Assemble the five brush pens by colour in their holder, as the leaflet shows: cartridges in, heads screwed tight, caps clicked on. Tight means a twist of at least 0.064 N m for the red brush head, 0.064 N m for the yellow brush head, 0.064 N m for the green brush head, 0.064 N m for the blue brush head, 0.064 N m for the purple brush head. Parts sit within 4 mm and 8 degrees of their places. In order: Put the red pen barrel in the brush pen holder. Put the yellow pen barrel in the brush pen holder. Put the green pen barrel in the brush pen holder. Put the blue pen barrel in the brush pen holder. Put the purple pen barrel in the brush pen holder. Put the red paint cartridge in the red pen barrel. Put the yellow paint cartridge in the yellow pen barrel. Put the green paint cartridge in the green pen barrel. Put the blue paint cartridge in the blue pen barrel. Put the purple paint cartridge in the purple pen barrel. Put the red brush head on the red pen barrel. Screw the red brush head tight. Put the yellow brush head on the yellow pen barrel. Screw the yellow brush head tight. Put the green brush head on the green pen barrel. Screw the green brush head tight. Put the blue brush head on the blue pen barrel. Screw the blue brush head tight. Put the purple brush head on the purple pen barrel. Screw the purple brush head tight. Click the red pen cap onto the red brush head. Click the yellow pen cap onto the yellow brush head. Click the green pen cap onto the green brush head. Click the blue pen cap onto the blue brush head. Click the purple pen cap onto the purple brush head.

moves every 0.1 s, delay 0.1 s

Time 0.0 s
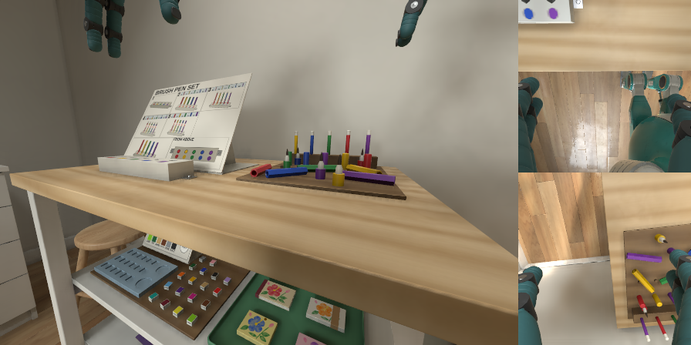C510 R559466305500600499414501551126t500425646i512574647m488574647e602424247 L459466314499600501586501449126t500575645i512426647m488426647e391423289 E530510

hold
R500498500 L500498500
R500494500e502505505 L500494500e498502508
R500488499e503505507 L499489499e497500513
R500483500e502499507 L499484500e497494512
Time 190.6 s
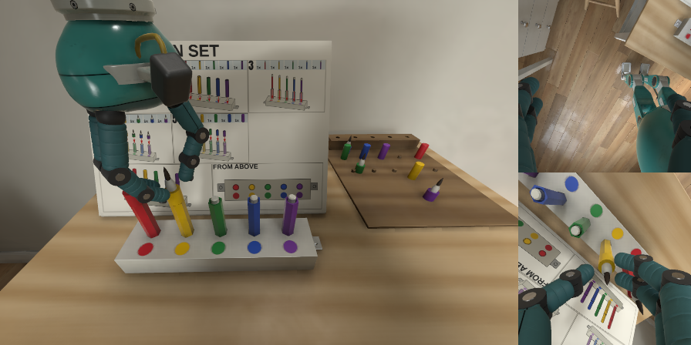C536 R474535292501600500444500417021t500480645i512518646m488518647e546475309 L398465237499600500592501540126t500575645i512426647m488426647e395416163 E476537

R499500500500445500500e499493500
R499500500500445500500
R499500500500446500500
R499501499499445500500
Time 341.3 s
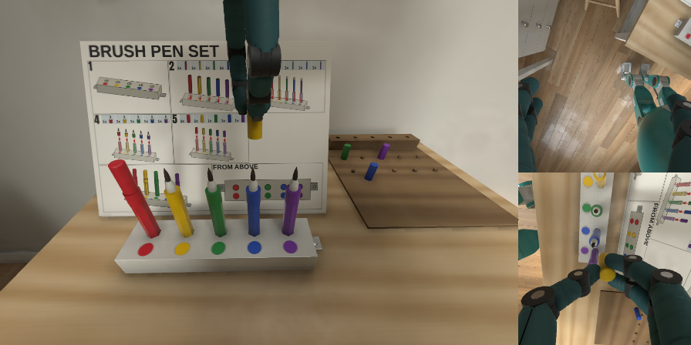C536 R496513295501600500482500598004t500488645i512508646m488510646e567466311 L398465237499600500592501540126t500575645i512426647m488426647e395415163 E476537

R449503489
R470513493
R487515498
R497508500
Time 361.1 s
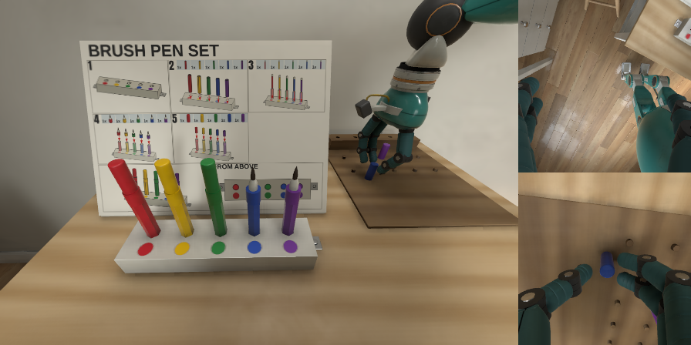C536 R563556331500600500482500598025t500479645i512521646m488520647e618467290 L398465237499600500592501540126t500575645i512426647m488426647e395416163 E476537

hold
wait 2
R501499500t500505500i500496501m500495500
hold
Rt500505500i500496500m500494500
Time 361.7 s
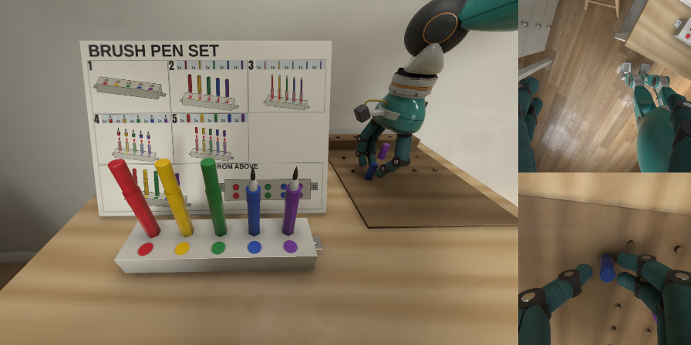C536 R563557331500600500482500598023t500480646i512520646m488519647e618468290 L398465237499600500592501540126t500575645i512426647m488426647e395416163 E476537

Rt500505500i500494500m500494500
Rt500505500i500494500m500494500
Rt500505500i500495500m500494500
Rt500505500i500494500m500494500
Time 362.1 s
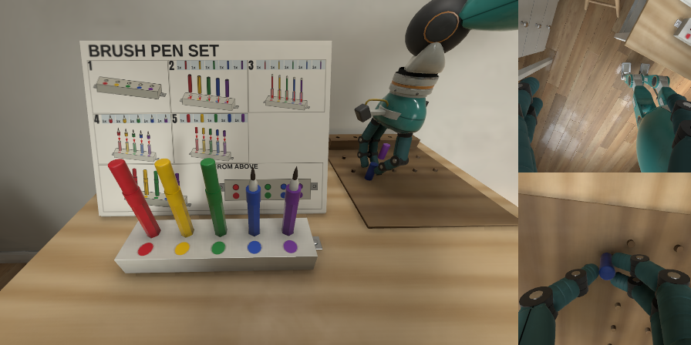C536 R563557331500600500482500598010t500486646i512514647m488512647e618468290 L398465237499600500592501540126t500575645i512426647m488426647e395416163 E476537

Rt500503499i500497499m500497499
Rt500509496i500493497m500493497
Rt500515492i500489494m500489494
Rt500516492i500487494m500488494
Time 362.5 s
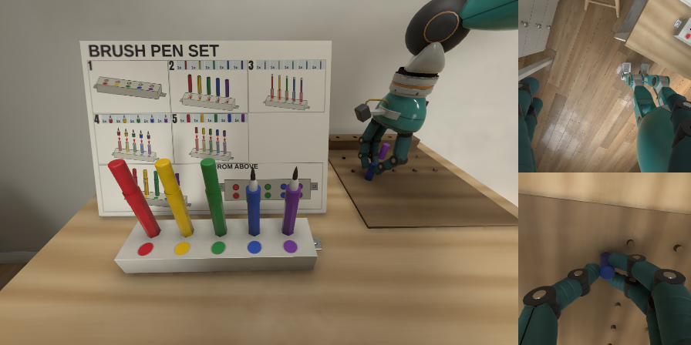C536 R563557331500600500482500598007t500488646i512512647m488510647e618468290 L398465237499600500592501540126t500575645i512426647m488426647e395416163 E476537

R500499500t500516493i500487495m500488495
R500494500t500515493i500487495
R500487500
R500477499
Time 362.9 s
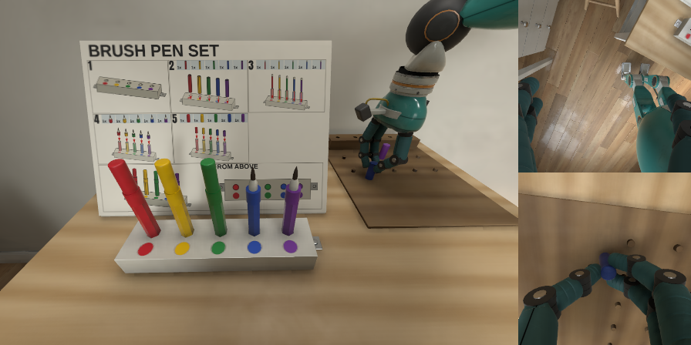C536 R563557331500600500482500598004t500489645i512512647m488509646e618468290 L398465237499600500592501540126t500575645i512426647m488426647e395416163 E476537

R498469497
R493458492
R487452486
R481449480
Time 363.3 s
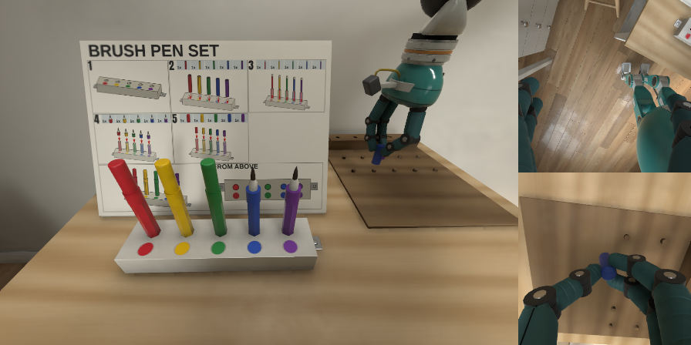C536 R562543329500600500482500598004t500490645i512512647m488509647e620461288 L398465237499600500592501540126t500575645i512426647m488426647e395416163 E476537

R476450475e498480499
R472455470
R467462466
R461476462
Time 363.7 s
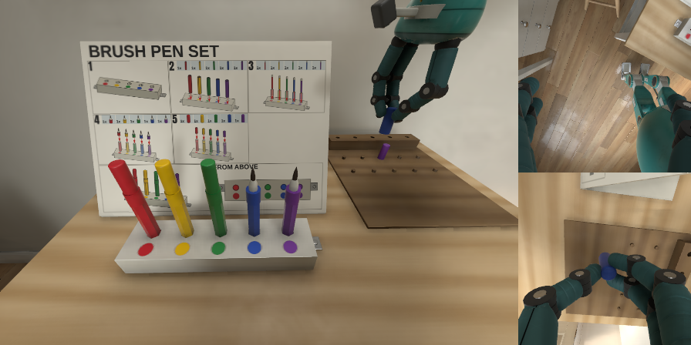C536 R552522319500600501482499598004t500490645i512512647m488509647e619453287 L398465237499600500592501540126t500575645i512426647m488426647e395415163 E476537

R456486461
R450493466
R445495472e449509534
R442496476e441507532
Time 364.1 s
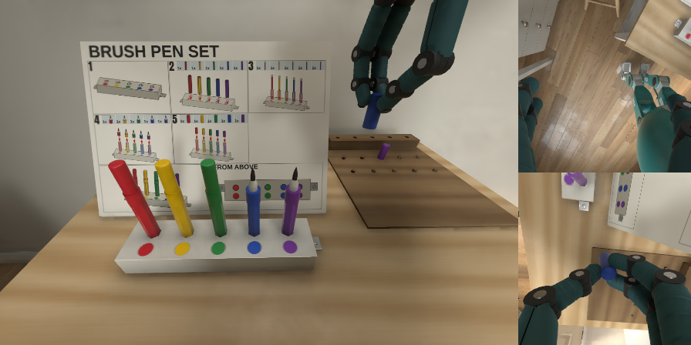C536 R533514304500600501482499598004t500490645i512512647m488509647e608456297 L398465237499600500592501540126t500575645i512426647m488426647e395415163 E476537

R441496478499500500500
R444497480
R449500481
R466508487
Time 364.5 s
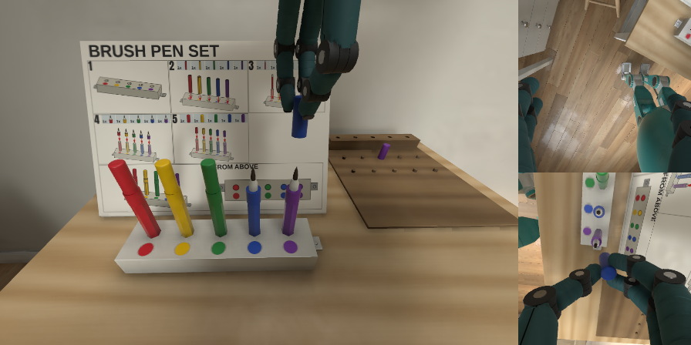C536 R509513294501600500482500598004t500490645i512512647m488509647e581458309 L398465237499600500592501540126t500575645i512426647m488426647e395415163 E476537

R483515494
R494512498
hold
hold
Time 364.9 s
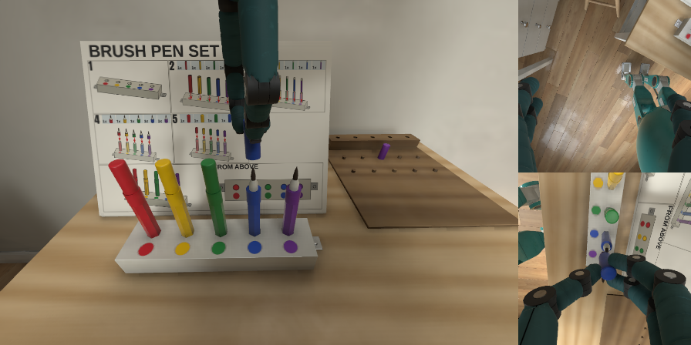C536 R499517291501600500482500598004t500490645i512512647m488509647e570462311 L398465237499600500592501540126t500575645i512426647m488426647e395416163 E476537

hold
R501502500502499501500
R501503500505500502500
R501505500506500502500
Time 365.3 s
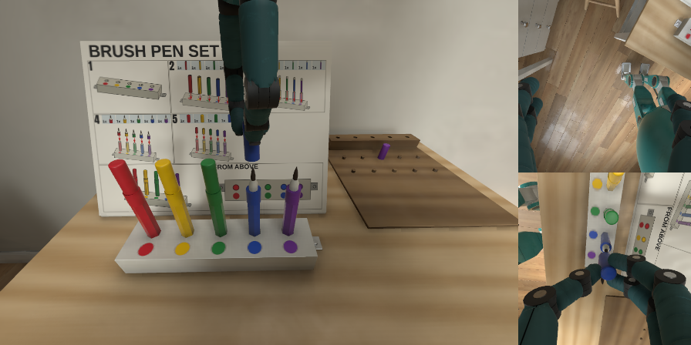C536 R499517291500600502481498598004t500490645i512512647m488509647e570462311 L398465237499600500592501540126t500575645i512426647m488426647e395416163 E476537

R501505499505500502500
R501508499
R501510500
R500513501
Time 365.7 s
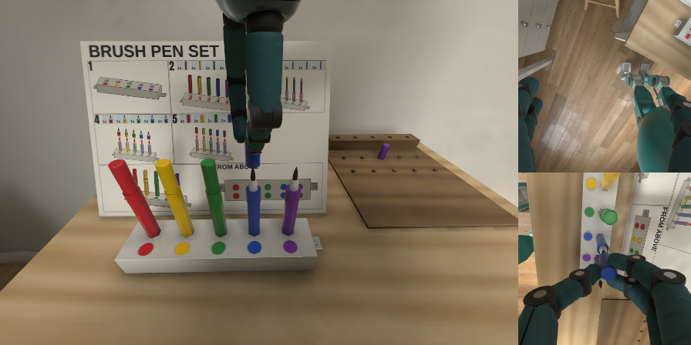C536 R499520291498600508482492598004t500490645i512512647m488509647e571463311 L398465237499600500592501540126t500575645i512426647m488426647e395416163 E476537

R500515500
R500516500
R500515499
R500512500
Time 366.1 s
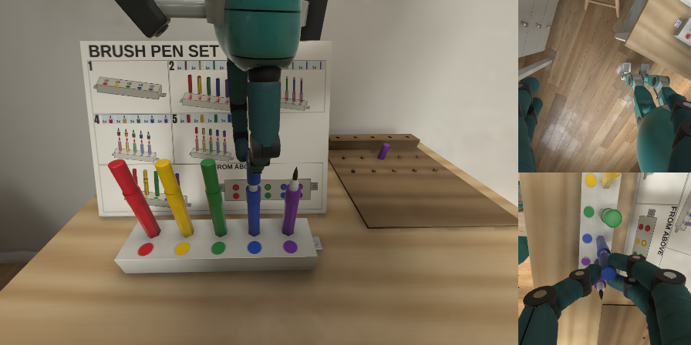C536 R499527291498600508482492598004t500490645i512512647m488509647e571467311 L398465237499600500592501540126t500575645i512426647m488426647e395416163 E476537

R500510500
R500509501
R501511500
R501510500
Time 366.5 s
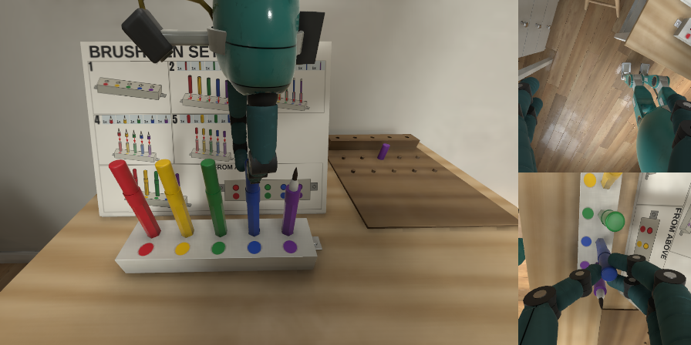C536 R499530291497600508482491598003t500490644i512512646m488509646e571469311 L398465237499600500592501540126t500575645i512426647m488426647e395416163 E476537

hold
R501503500
R501499500
R501496500
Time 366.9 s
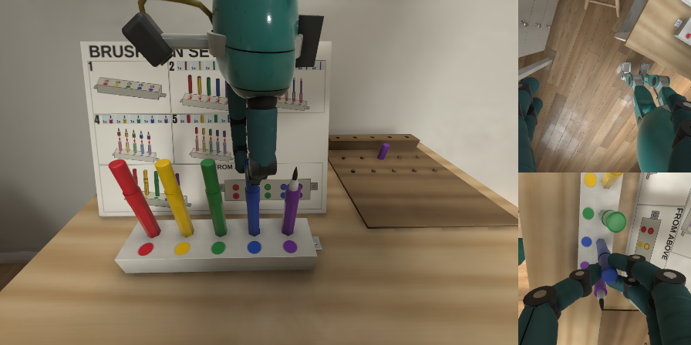C536 R499530291497600508482491598003t500490645i512511646m488508646e571469311 L397465237499600500592501540126t500575645i512426647m488426647e395415163 E476537

R501494500
R500494500
R500497500
hold
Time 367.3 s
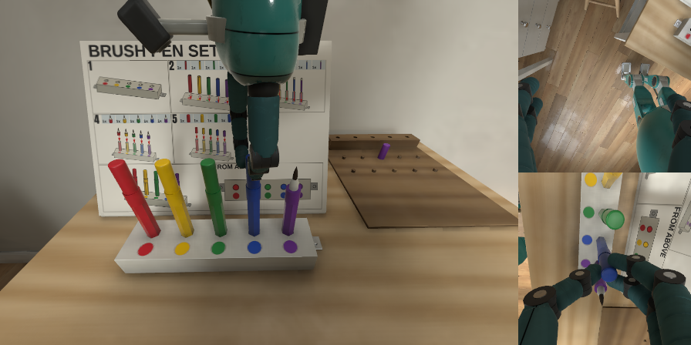C536 R499528290498600508482492598003t500490645i512511646m488509646e571468311 L398465237499600500592501540126t500575645i512426647m488426647e395416163 E476537

hold
R500504500
R500506500
R500505500
hold
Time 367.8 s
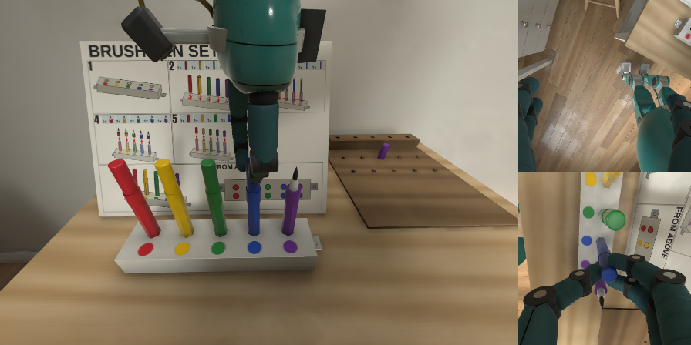C536 R499529291498600508482492598003t500490645i512511646m488509646e571469311 L398465237499600500592501540126t500575645i512426647m488426647e395416163 E476537

hold
Rt500511495i500490496m500491496
Rt500504499i500497499m500497499
Rt500499500i500501500m500501500
Rt500498500i500502500m500502500
Rt500497500i500503500m500503500
Rt500496500i500504500m500504500
Rt500491500i500508500m500511500
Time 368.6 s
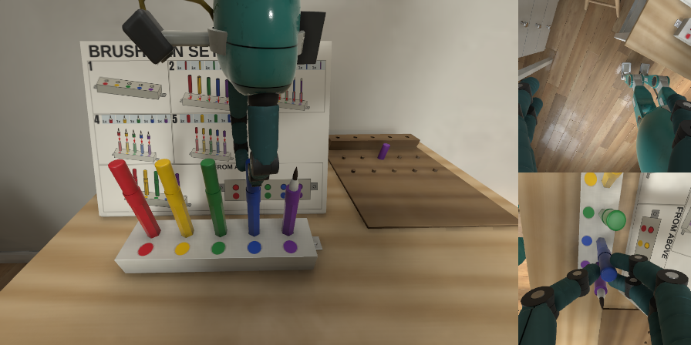C536 R499529291498600508482492598009t500487645i512514647m488510646e571469311 L398465237499600500592501540126t500575645i512426647m488426647e395416163 E476537

Rt500493500
Ri500503500m500506500
hold
R500498500
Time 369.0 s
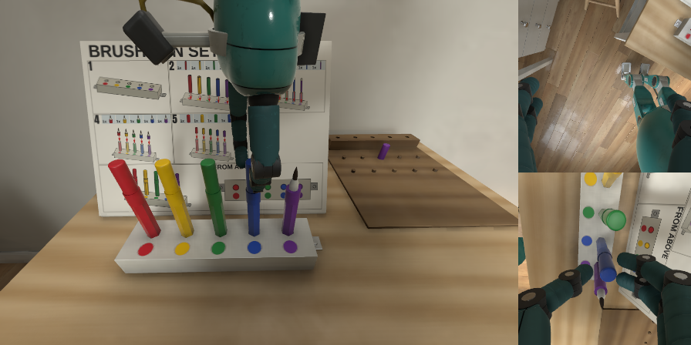C536 R499530291498600508482492598025t500479645i512521647m488520646e571469311 L398465237499600500592501540126t500575645i512426647m488426647e395416163 E476537

R500489500
R501478500e501483500
R503471502
R510472504
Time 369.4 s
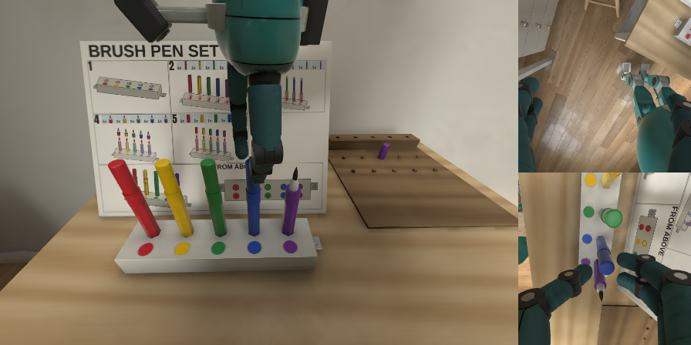C536 R499525291498600508482492598025t500479645i512521647m488520646e571466311 L398465237499600500592501540126t500575645i512426647m488426647e395415163 E476537

R528488512
R545505520
R555514524
R555515524499500500500
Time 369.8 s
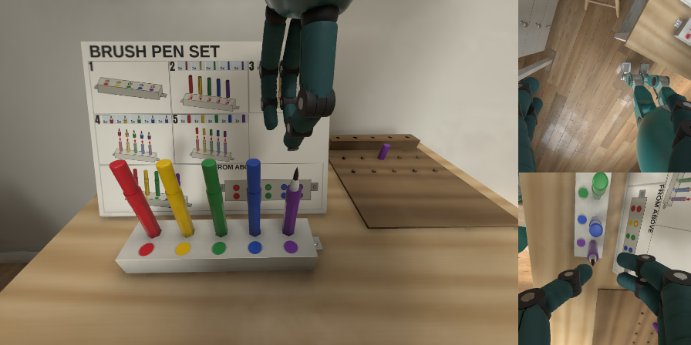C536 R511520296498600508482492598025t500479645i512521647m488520646e585461308 L398465237499600500592501540126t500575645i512426647m488426647e395416163 E476537

R554516527
R552517530499500499500
R549518535499500499500
R546519538499500499500e528492478
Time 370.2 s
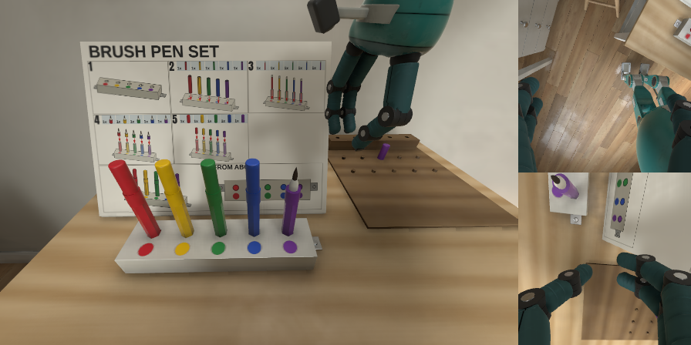C536 R531525305497600507482493598025t500479645i512521647m488520646e609460296 L398465237499600500592501540126t500575645i512426647m488426647e395416163 E476537

R543519542499500499500e518494484
R540518544498500499500
R540516546
R541516544499500499500
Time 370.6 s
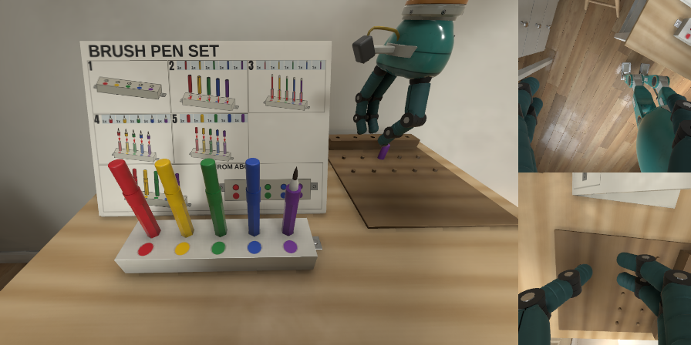C536 R551533322499600504482496598025t500479645i512521647m488520646e618457289 L398465237499600500592501540126t500575645i512426647m488426647e395415163 E476537

R542513544499500499500
R543511543
R542512540499500500500
R537514535
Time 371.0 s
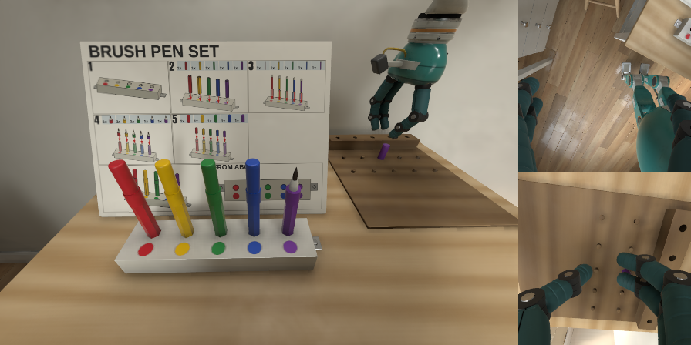C536 R571540343499600501482499598025t500479645i512521647m488520646e619461288 L397465237499600500592501540126t500575645i512426647m488426647e395415163 E476537

R524518522500499499500
R510520510
R503513502
hold
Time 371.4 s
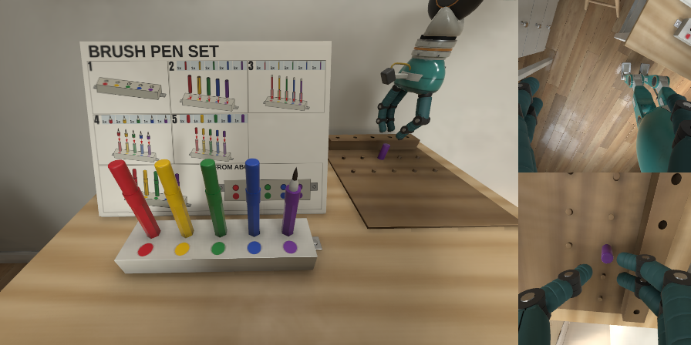C536 R582546353500600500481500598025t500479645i512521647m488520646e617466291 L398465237499600500592501540126t500575645i512426647m488426647e395415163 E476537

R500500500
hold
R499502500
R499511500
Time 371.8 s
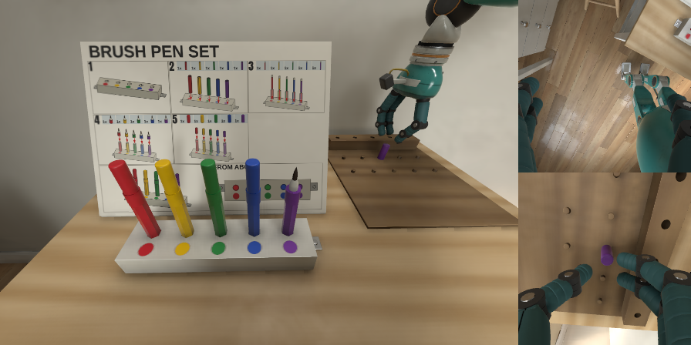C536 R582549353500600500481500598025t500479645i512521647m488520646e617466291 L398465237499600500592501540126t500575645i512426647m488426647e395415163 E476537

R499520500e495507504
R500521501e495507504
R499515501
R500509499
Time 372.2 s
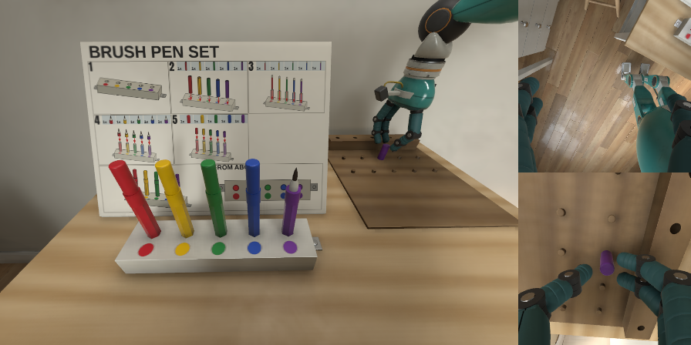C536 R582555353500600500481500598025t500479645i512521647m488520646e615469292 L398465237499600500592501540126t500575645i512426647m488426647e395415163 E476537

hold
hold
hold
Rt500504500i500495500m500497500
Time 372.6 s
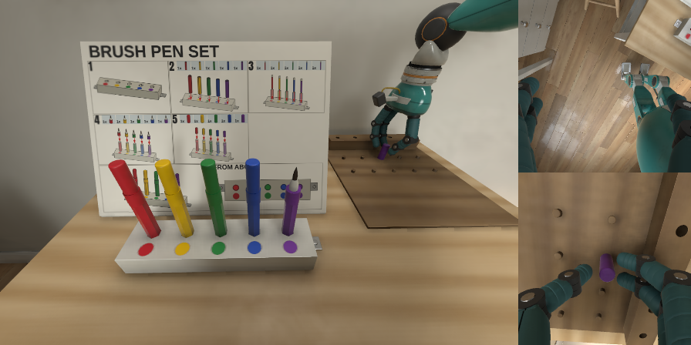C536 R582557353500600500481500598025t500479645i512521647m488520646e615470292 L398465237499600500592501540126t500575645i512426647m488426647e395415163 E476537

Rt500505500m500496500
R501500500t500505500i500494500m500496500
Rt500505500i500494500m500496500
Rt500505500i500494500m500496500
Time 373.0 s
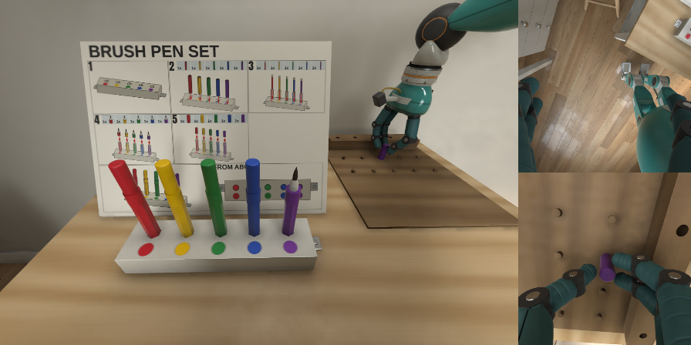C536 R582557353500600500481500598017t500483645i512516647m488517646e615470292 L398465237499600500592501540126t500575645i512426647m488426647e395415163 E476537

Rt500505500i500494500m500496500
Rt500505500i500494499m500496500
Rt500499500i500494499m500501500
Rt500503499i500497499m500498500
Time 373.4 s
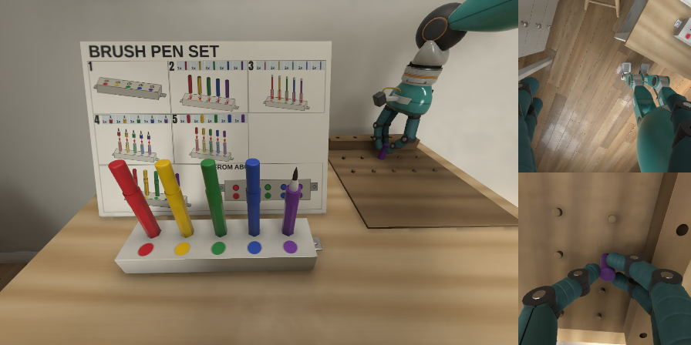C536 R582557353500600500481500598008t500487646i512510647m488514647e615470292 L398465237499600500592501540126t500575645i512426647m488426647e395415163 E476537

Rt500510495i500494497m500493497
Rt500514494i500492496m500491496
Rt500512495
Rm500491497
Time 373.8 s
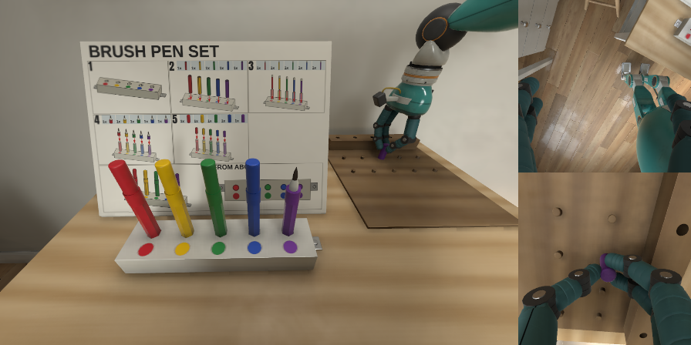C536 R582557353500600500481500598005t500489645i512508646m488513646e615470292 L398465237499600500592501540126t500575645i512426647m488426647e395415163 E476537

Ri500492497
Rt500511495
Ri500491496m500490496
Rt500512495
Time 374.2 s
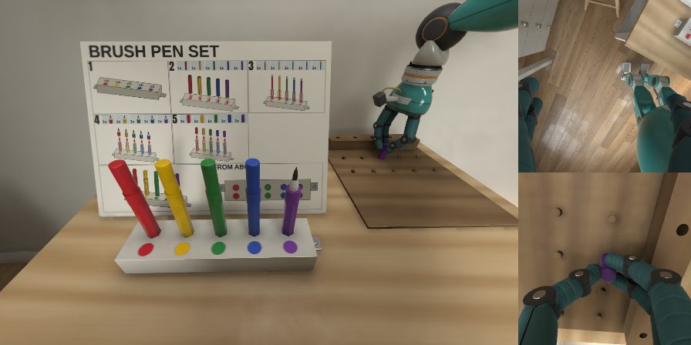C536 R582557353500600500481500598005t500489645i512508647m488513646e615470292 L398465237499600500592501540126t500575645i512426647m488426647e395415163 E476537

hold
Rm500490496
Rt500512494i500490496m500489496
Rt500513494
hold
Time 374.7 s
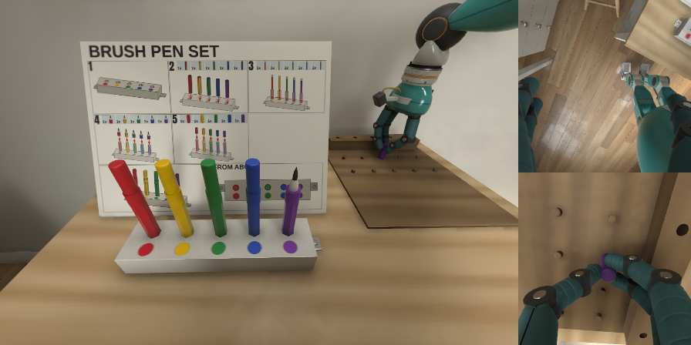C536 R582557353500600500481500598004t500489645i512508646m488513646e615470292 L398465237499600500592501540126t500575645i512426647m488426647e395415163 E476537

R500499500
R500493500
R500485500i500489495m500488495
R498474498t500514493
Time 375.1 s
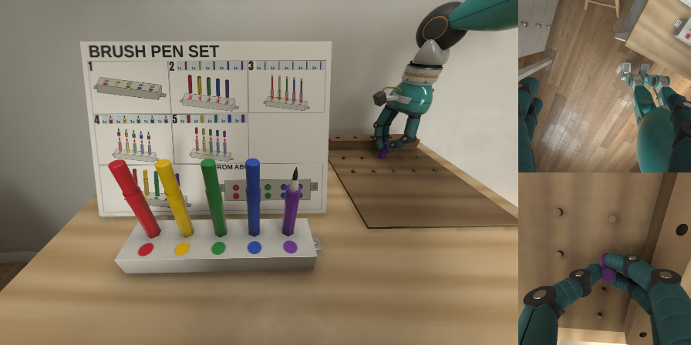C536 R582556353500600500481500598004t500490645i512508646m488513646e615469292 L398465237499600500592501540126t500575645i512426647m488426647e395415163 E476537

R495464494m500487495
R484458485
R473457474
R465460466
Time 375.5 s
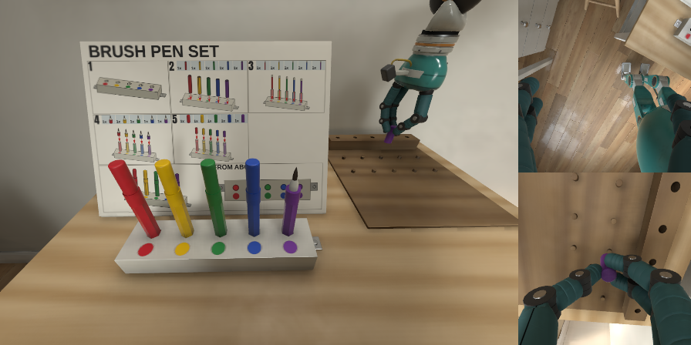C536 R579542350500600501481499598004t500490645i512508646m488513646e618462289 L398465237499600500592501540126t500575645i512426647m488426647e395415163 E476537

R462463462
R460466459
R458469457
R458475455e492491506
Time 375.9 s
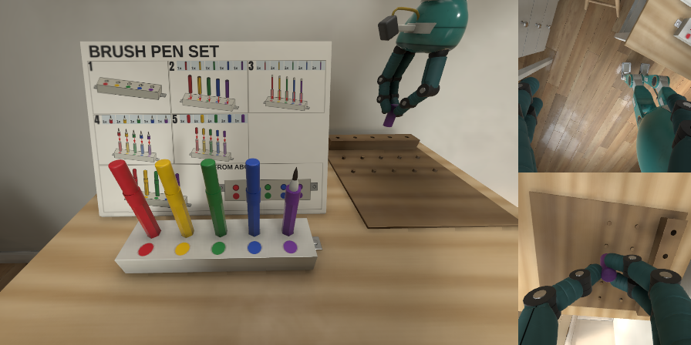C536 R563526334500600501481499598004t500490645i512508646m488513646e620455287 L398465237499600500592501540126t500575645i512426647m488426647e395415163 E476537

R456481453e487494511
R455487452
R453490453499500500500
R450493456
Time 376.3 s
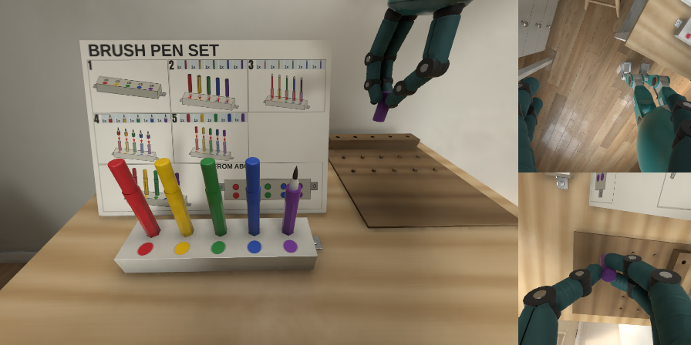C536 R546517317500600501481499598004t500490645i512508646m488513646e615452291 L397465237499600500592501540126t500575645i512426647m488426647e395416163 E476537

R446493460
R445493464e445505530
R449495468
R465504478499501500500
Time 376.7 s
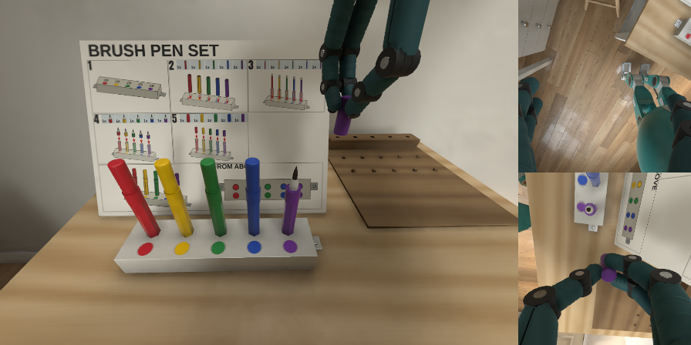C536 R524514299501600501481499598004t500490645i512508646m488513646e595456304 L398465237499600500592501540126t500575645i512426647m488426647e395415163 E476537

R481514489
R493512496
hold
hold
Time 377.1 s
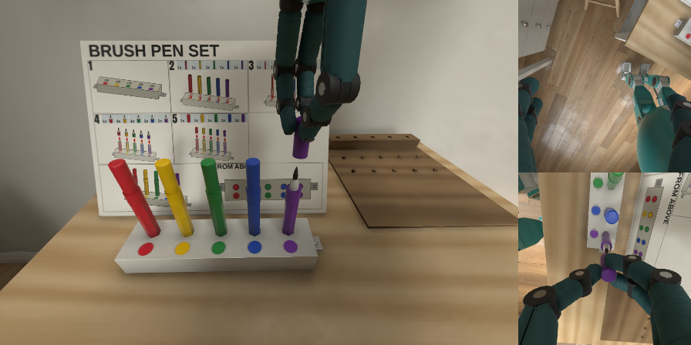C536 R511517291501600500482500598004t500490645i512508646m488513646e583459309 L398465237499600500592501540126t500575645i512426647m488426647e395416163 E476537

hold
R500502500502500501500
R500504499504500502500
R500506499504500502500
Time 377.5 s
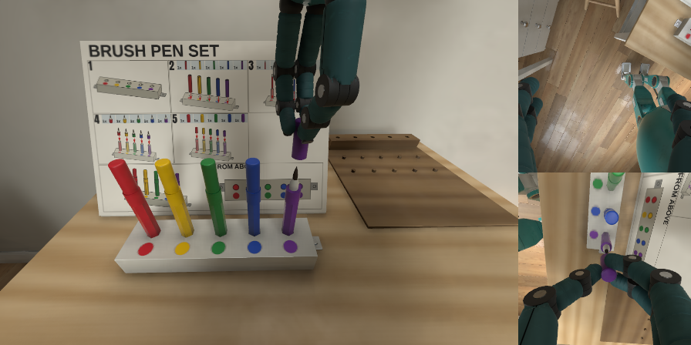C536 R511517291501600501482499598004t500490645i512508646m488513646e583459309 L398465237499600500592501540126t500575645i512426647m488426647e395416163 E476537

R500507500
R500509500
R500510500
R500512500
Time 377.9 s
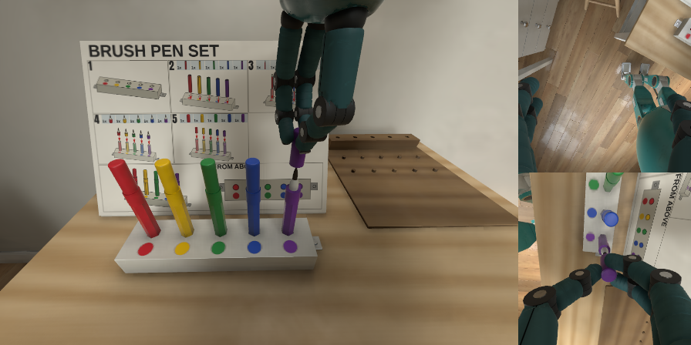C536 R511520291499600505482495598004t500490645i512508646m488513646e584461309 L398465237499600500592501540126t500575645i512426647m488426647e395416163 E476537

R500515500
R500515500
R500512500
R500510500
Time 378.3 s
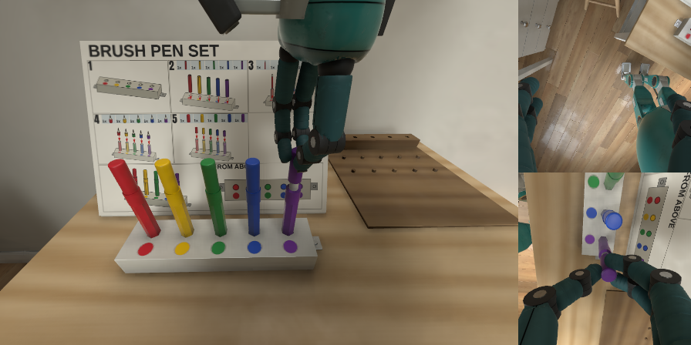C536 R511526291499600505482495598004t500490645i512508646m488513646e583464309 L398465237499600500592501540126t500575645i512426647m488426647e395416163 E476537

R500510500t500514494m500486494
R500509500
R501511500
R501510500
